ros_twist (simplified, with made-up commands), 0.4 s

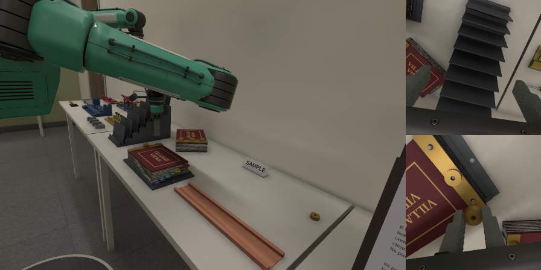R 493 -40 116, 0 0 -100, 53 85 0, 23. L 543 198 363, 0 0 -100, 0 100 0, 110. Base. Camera 7 -773 395, 69 66 -31, 70 -71 6

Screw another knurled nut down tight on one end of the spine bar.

right_twist: {linear: {x: -0.001, y: -0.002, z: -0.063}, angular: {x: 0.00, y: 0.00, z: 0.00}}
right_gripper: {position: 0.000}
left_twist: {linear: {x: 0.000, y: 0.000, z: 0.000}, angular: {x: 0.00, y: 0.00, z: 0.00}}
left_gripper: {position: 0.110}
cmd_vel: {linear: {x: 0.000, y: 0.000}, angular: {z: 0.000}}
